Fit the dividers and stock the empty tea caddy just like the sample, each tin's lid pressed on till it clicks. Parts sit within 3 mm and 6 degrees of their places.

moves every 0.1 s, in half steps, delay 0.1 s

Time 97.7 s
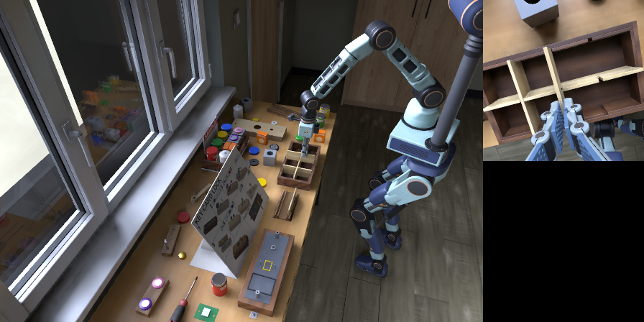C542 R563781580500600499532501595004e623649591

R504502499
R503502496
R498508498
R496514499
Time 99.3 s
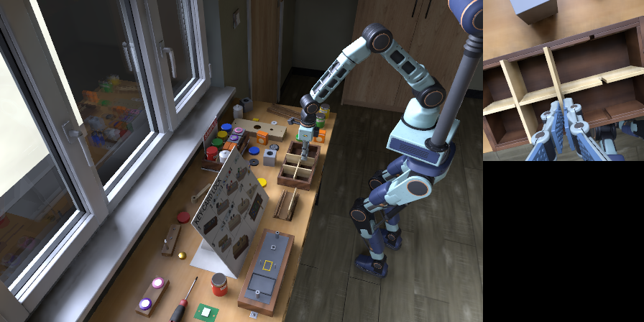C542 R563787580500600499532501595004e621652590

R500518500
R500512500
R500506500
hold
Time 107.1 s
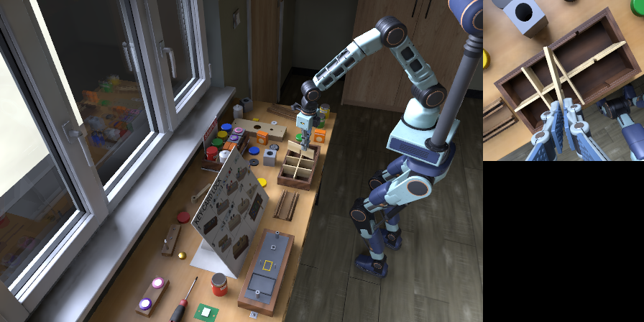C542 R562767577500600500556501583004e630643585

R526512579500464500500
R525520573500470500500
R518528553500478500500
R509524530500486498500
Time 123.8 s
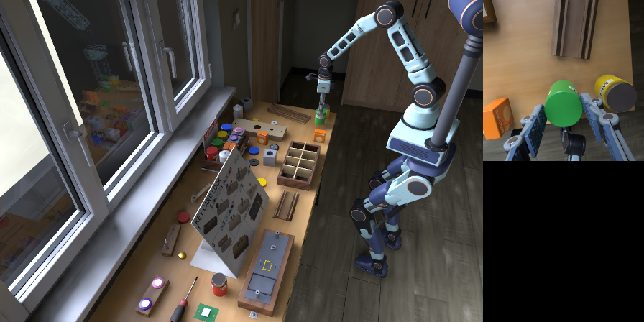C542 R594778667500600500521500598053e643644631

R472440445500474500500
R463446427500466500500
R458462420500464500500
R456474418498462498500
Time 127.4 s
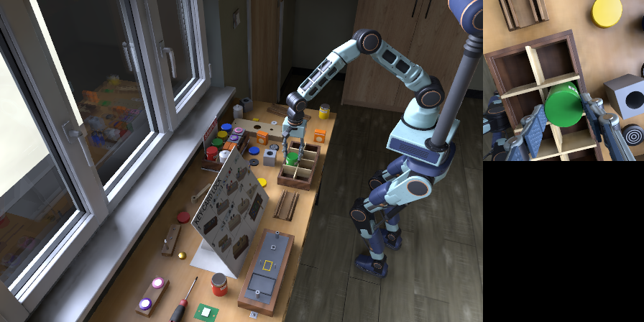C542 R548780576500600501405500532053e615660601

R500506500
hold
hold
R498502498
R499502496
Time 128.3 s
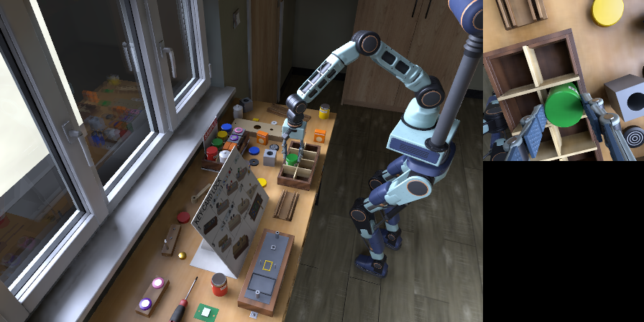C542 R548782576500600501405500532058e614661601

R500500500500500500500
R500496500
R500480500
R505460505500500500514
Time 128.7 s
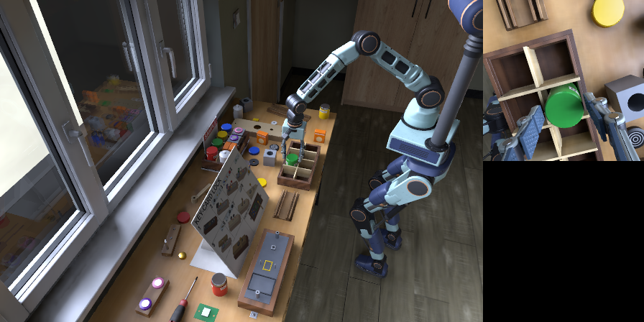C542 R548781576500600501405500532063e614661601

R520448527
R536446552
R552458571
R559474578
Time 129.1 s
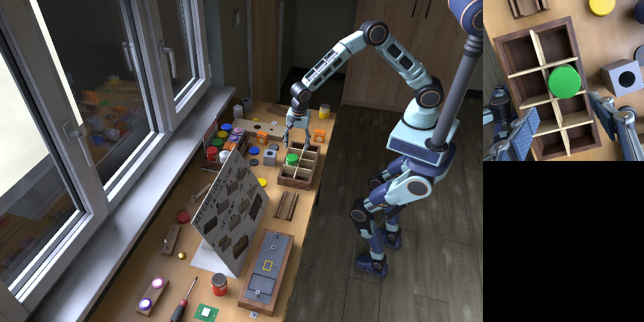C542 R554770584499600501405499532077e621653604

R560484582
R563490587500498498500
R563496587
R563500587
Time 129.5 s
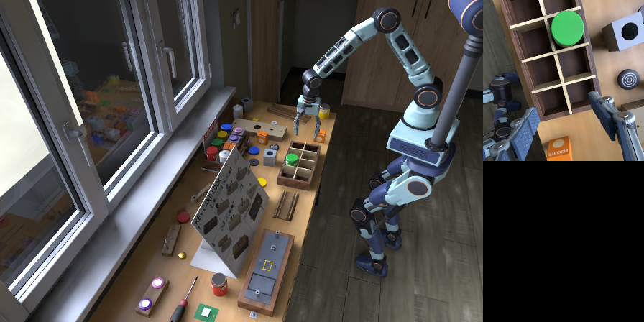C542 R567767603500600501405499531077e633643612

R562502585
R562506583498500500500
R560512582
R556518580
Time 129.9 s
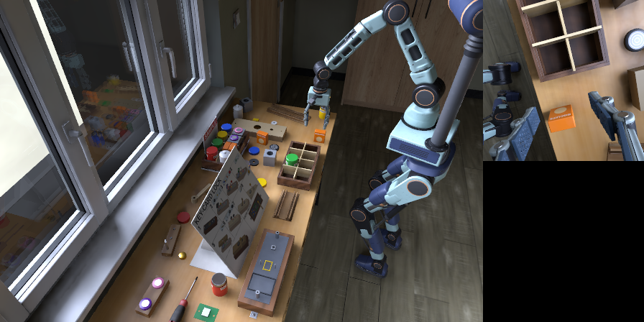C542 R581768622499600500405499531077e644638620

R542526557
R527532537
R513522518
hold
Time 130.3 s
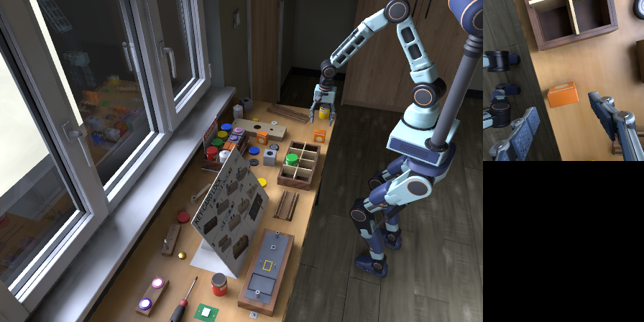C542 R589774633500600500405500531077e648639626

hold
hold
R500530500
R500556500500502498500
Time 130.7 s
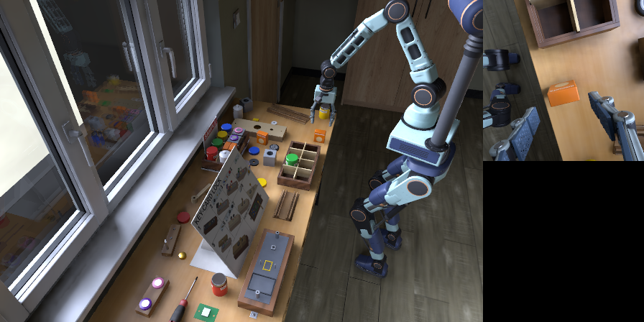C542 R590775633499600500405499531077e647639626

R500560500
R500544500
R502530498
R500518500
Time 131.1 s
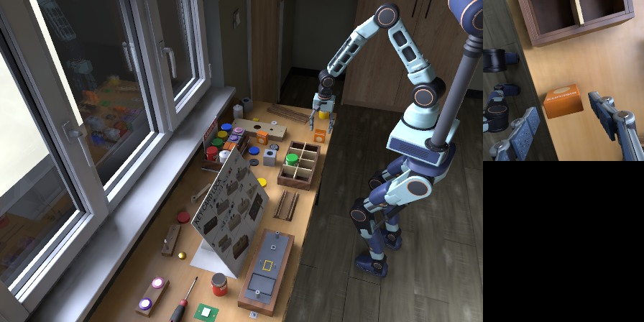C542 R590786633501600500405501532077e640645629

R500510500
R500502500
hold
R500498500500500500478
R500500500
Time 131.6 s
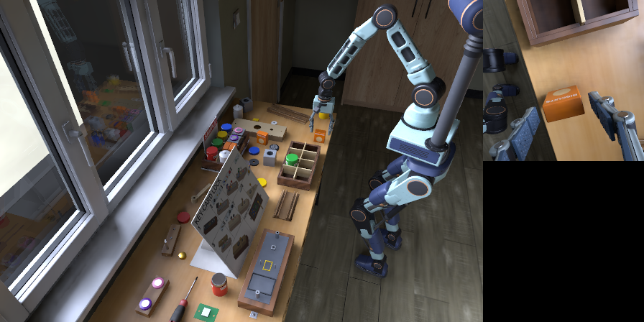C542 R590788633501600500405500532077e639646629

hold
hold
hold
hold
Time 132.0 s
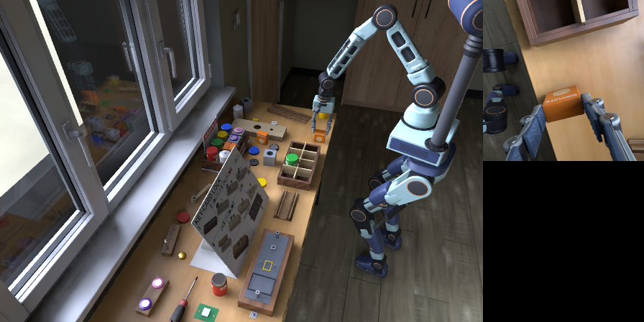C542 R590788633501600500405500532055e639646629

R500496500
R500478498500506500500
R499458494500512500500
R493442483500522500500
R487436470500532500500
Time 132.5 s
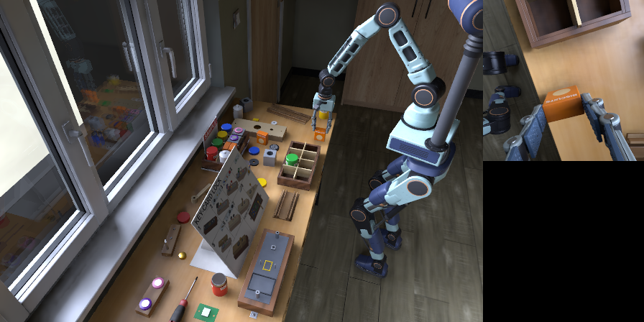C542 R590783632501600500407500536055e641644628

R482442459500538500500
R481456451500538500500
R482470449500536500500
R482476449500536500500
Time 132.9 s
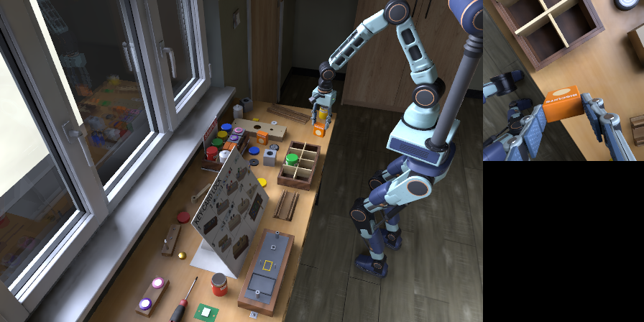C542 R586771624500600500420500559055e645637619

R481482451500538500500
R481484451500538500500
R481488451500536500500
R481490451500538500500
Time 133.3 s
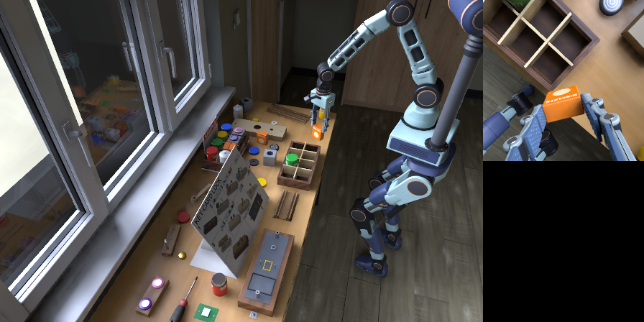C542 R582767613500600500440500580055e644636611

R481492451500538500500
R482492449500536500500
R482494449500536500500
R482494449500538500500
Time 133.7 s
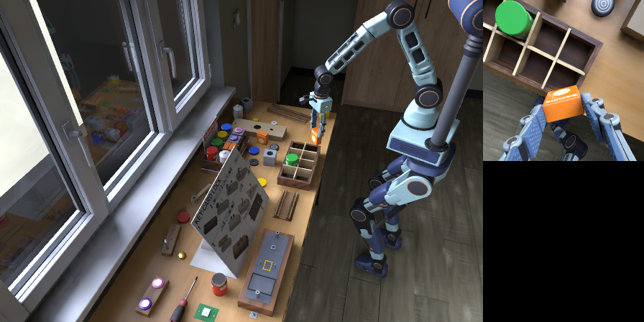C542 R578765601501600500465500594055e642636605

R482496449500538502500
R480496446500536502500
R479498442502536500500
R477500440500538500500
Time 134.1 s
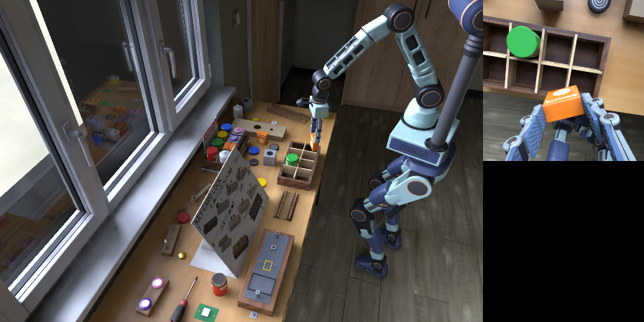C542 R574764590500600500493500600055e639637598

R476504435500538500500
R476510433500536502500
R481522442500530502500
R486528457500522500500
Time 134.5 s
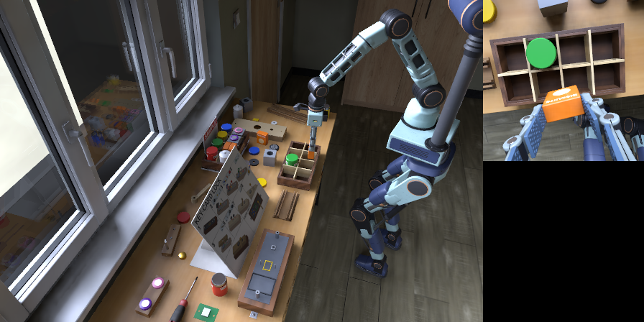C542 R569765576501600501521499598055e634640590

R491518480500512500500
R497506493
hold
hold
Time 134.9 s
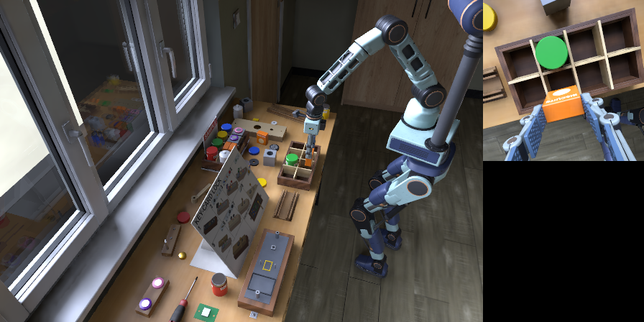C542 R567769570501600501532499595055e631643586

hold
R500506502498500502500
R497516504494500501500
R497532504
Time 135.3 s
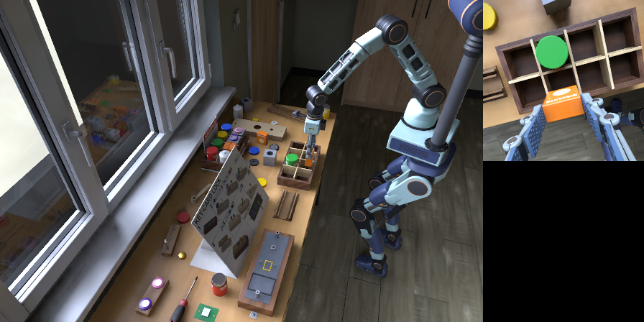C542 R567769570500600500532500595055e631642587

R498544502
R502548498
R504544501
R502538500
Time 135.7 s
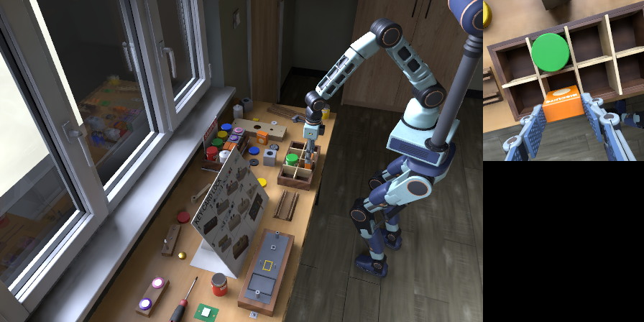C542 R566778570500600498532502595055e626646588

R500528500
R500518500
R500512500
hold
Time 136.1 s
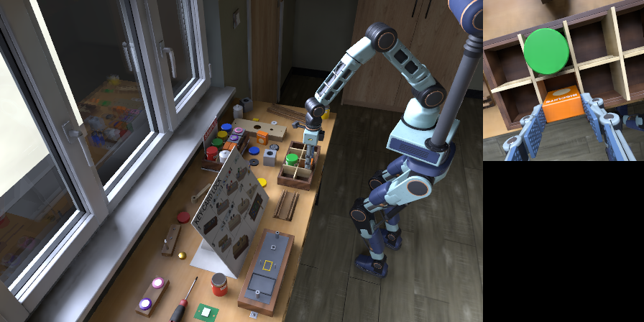C542 R567784570500600498532502595055e623650587

hold
hold
R500500500500500500507
hold
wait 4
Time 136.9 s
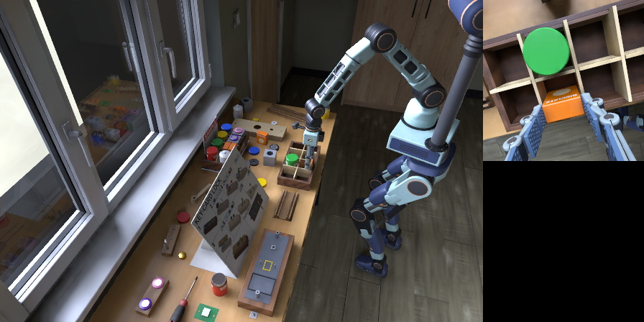C542 R567785570500600498532502595056e622650587

hold
hold
R500490500500498500500
R500470500500496500500
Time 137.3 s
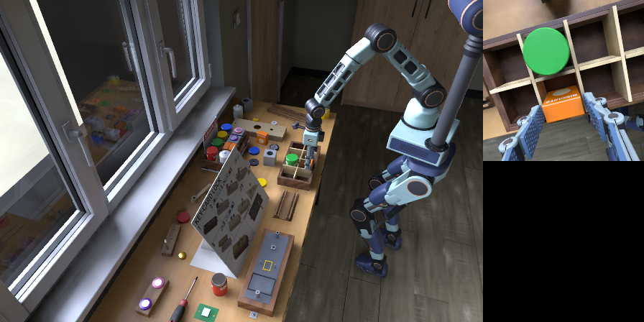C542 R567785570500600498532502595062e622650587

R497450518500492500515
R491442545500482500500
R485448572500474500500
R480466588500468500500
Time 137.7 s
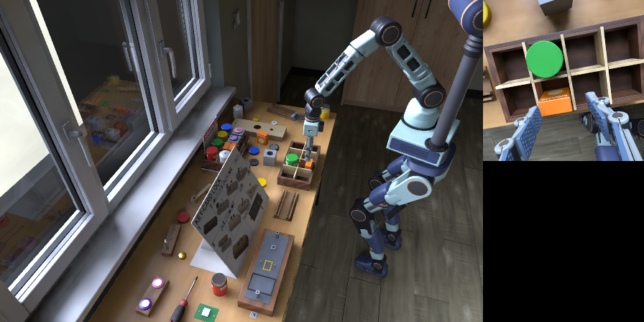C542 R565774577500600498522502598074e627645591

R479482596500464498500
R481494596500462498500
R479498594502464500500
R479500594502464500500
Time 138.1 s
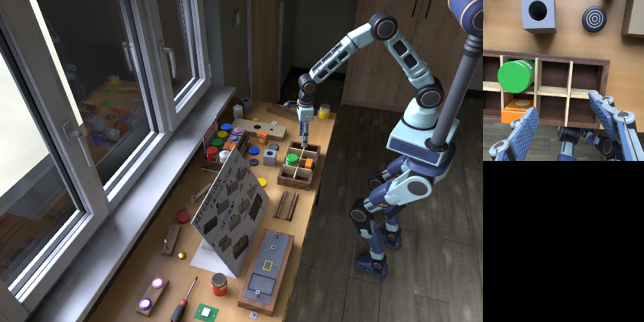C542 R561771598501600498494502600077e628645603

R481504598500464500500
R478506600500466502500
R482508588502474502500
R487510569502482500500
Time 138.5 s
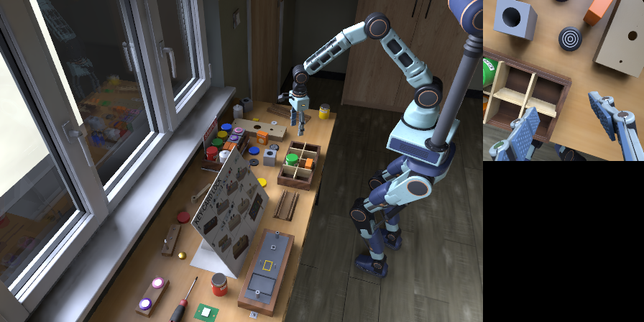C542 R556771619500600499469501595077e627650615

R489508543502490500500
R495504517
R500500502
R500498500500500500500
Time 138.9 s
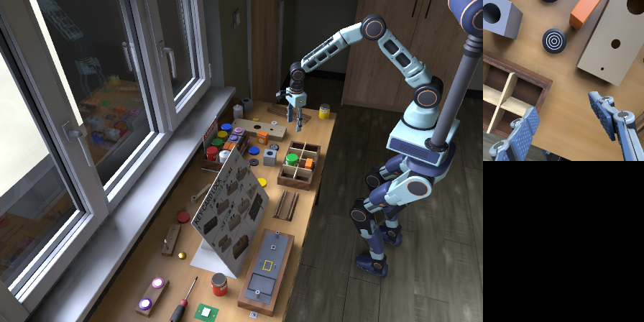C542 R555773627500600500463501593077e626653620

hold
hold
B503499504
B511495517
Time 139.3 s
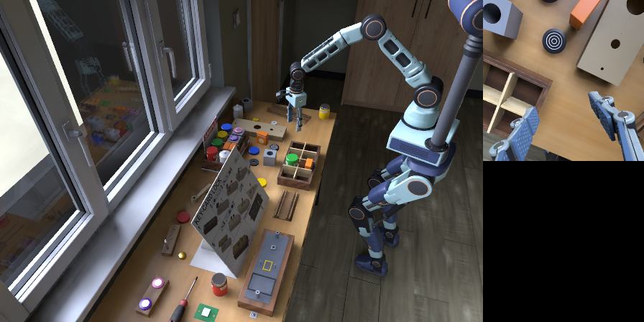C542 R555773627500600499462501593077e626653620

B522491534
B532487550
B539484559
B542483563
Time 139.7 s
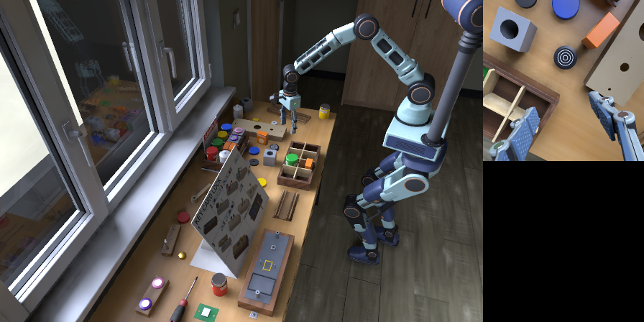C542 R545773620500600500452501588077e618653621

B539485560
B533487552
B525490539
B514494522
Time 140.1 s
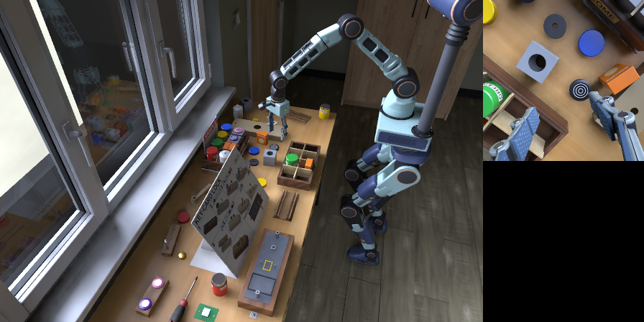C542 R531773609501600500437501578077e603653622

hold
hold
hold
hold
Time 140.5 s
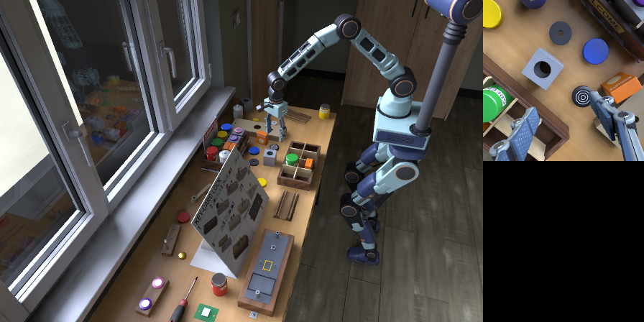C542 R530773607501600500436501577077e599653622

hold
R492490515500496500500
R481482533500490500500
R469484556500480500500
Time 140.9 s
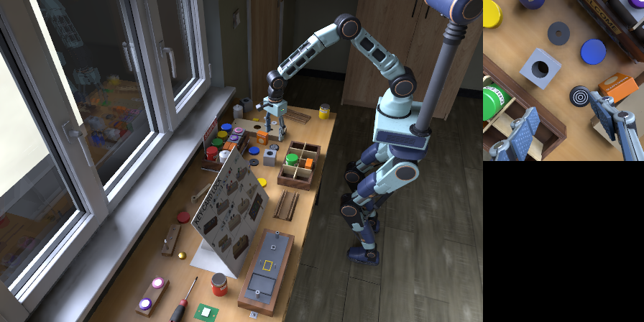C542 R529771609501600500434501575077e600653623

R459490570500472500500
R453502580500468500500
R455512578500466502500
R466524560500474502500
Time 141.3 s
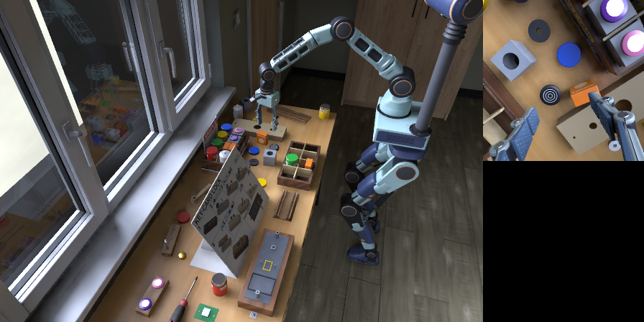C542 R520770624501600500419501559077e597658631

R480530539500484500500
R489522517502492500500
hold
hold
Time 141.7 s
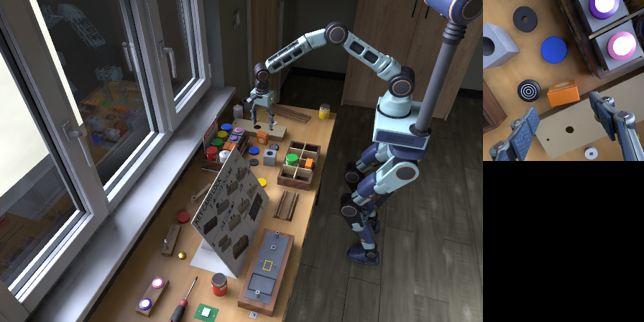C542 R516775632501600500413501550077e593665636

hold
R500528500
R500552500500502502500
R500558500
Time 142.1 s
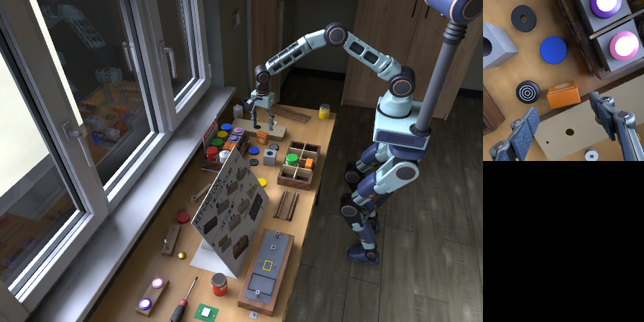C542 R516779632500600500413500550077e592666636

R500544500
R500530500
R500518500
R500508502
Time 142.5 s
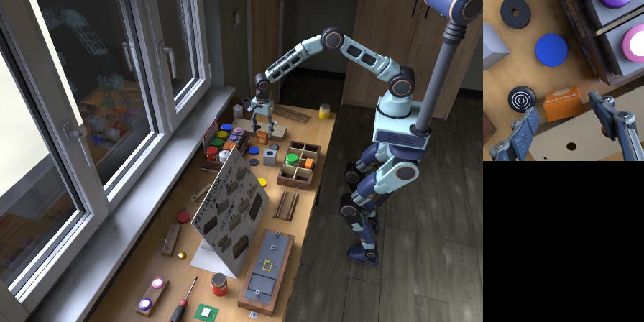C542 R516787632500600500414500551077e590671636

hold
R500500500
R500500500500500500477
hold
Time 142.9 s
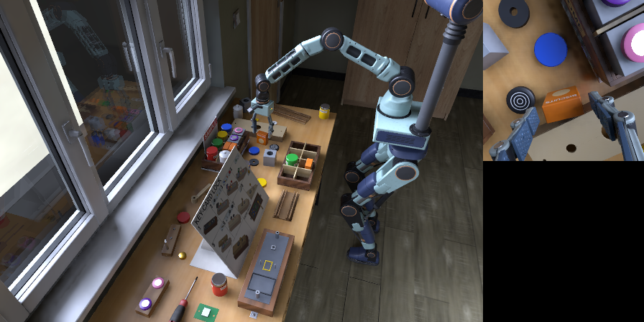C542 R516788632499600500414499551077e590671636

hold
hold
R500496500
R502478498500504500500
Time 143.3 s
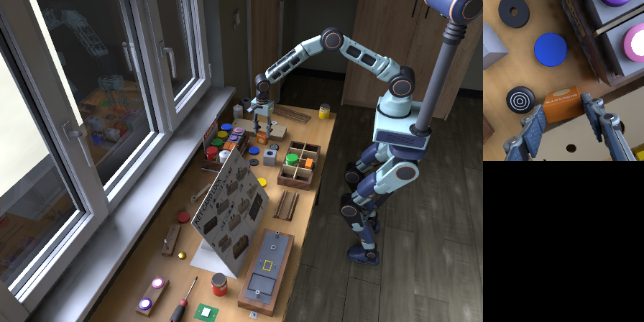C542 R516788632500600500414500551054e589671636

R505458495500510500500
R513438482500520500500
R523428467500528500500
R533436455500534500500
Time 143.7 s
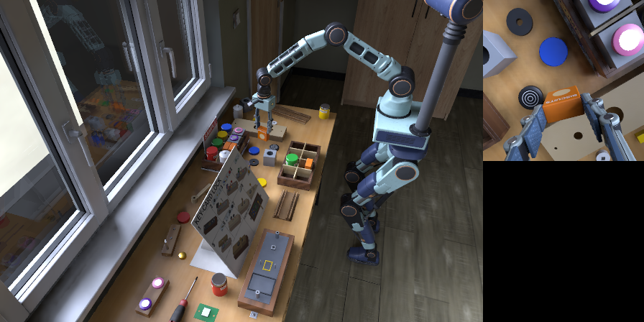C542 R518778629499600500420499560054e593665635

R539450447500536500500
R539464447500536498500
R539470445500536498500
R539478445500536500500
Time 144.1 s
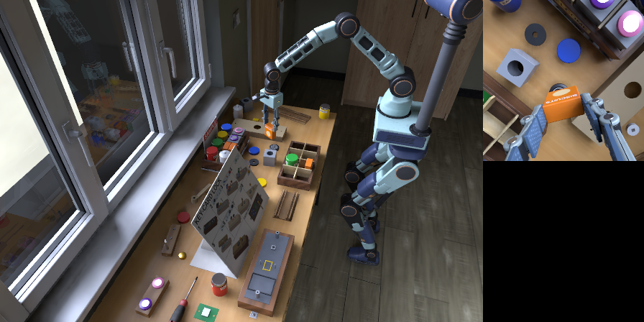C542 R526767618499600500440499580054e600653627

R539482447500536500500
R539484447498538498500
R539484447498538498500
R539486447500536500500
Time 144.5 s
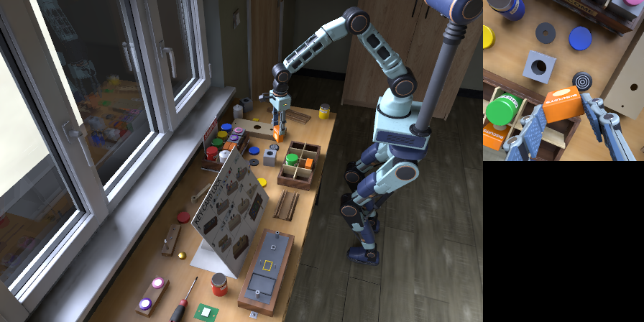C542 R535763606499600500465500594054e606646619

R539488447500536500500
R541490446500536500500
R541490446500536500500
R544492440500536500500
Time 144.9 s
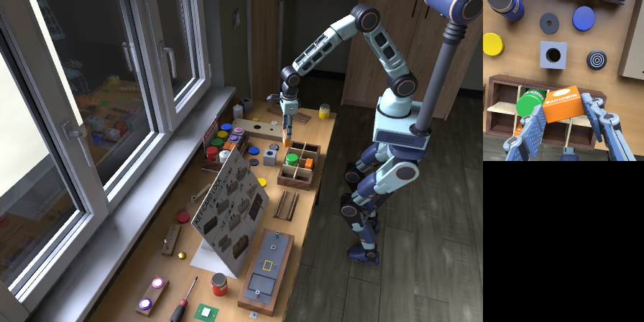C542 R544761594499600500492500600054e612641612

R546494436500536498500
R549498433500536498500
R549504431498534500500
R544516442498528500500
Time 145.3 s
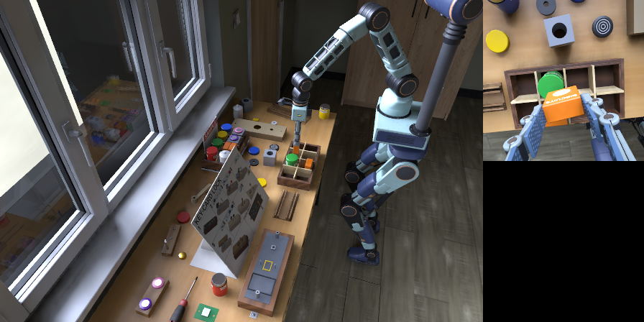C542 R554760579500600500520500598054e619637604

R530524462500520500500
R513518482
hold
hold
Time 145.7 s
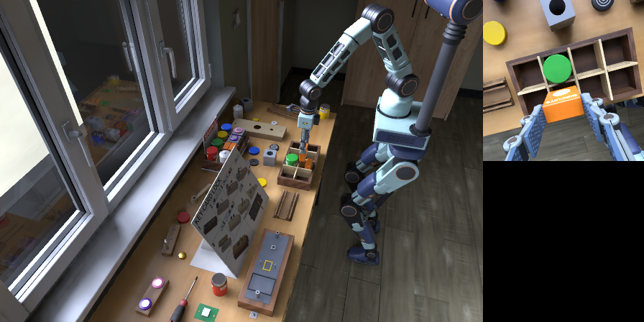C542 R560764572499600500532500595054e620637599

R500520502498500498500
R502540502496500497500
R500542502
R500530500
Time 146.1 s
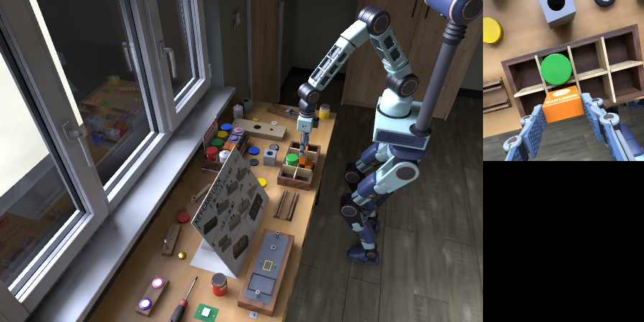C542 R560769573501600499532501595054e618639599

R502532498
R500538500
R500542502
R500542500
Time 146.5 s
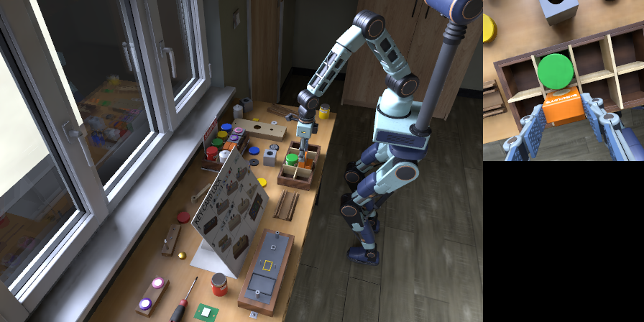C542 R560777573501600499532501595054e613642598

R500536500
R500528500
R500518502
R500512502
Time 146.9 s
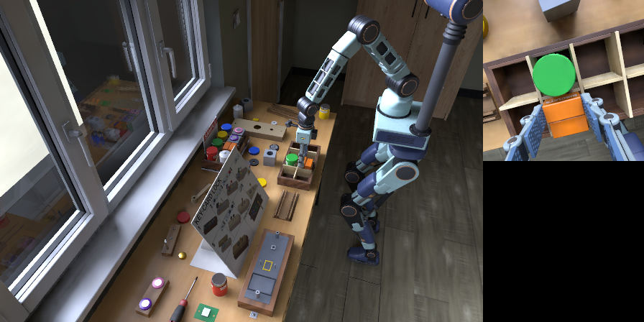C542 R560784573501600499532501595054e609646596

R500506500
hold
hold
R500500500500500500507
hold
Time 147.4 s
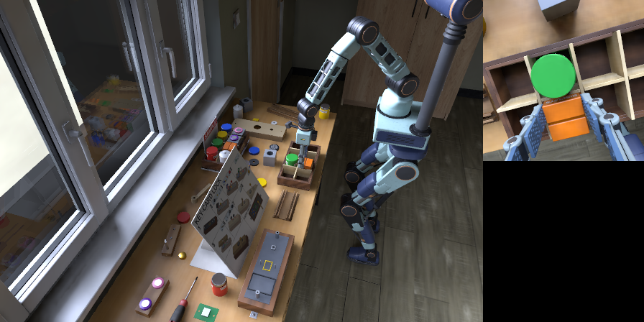C542 R560785573500600499532501595054e608647596

hold
hold
R500490500
R498472500
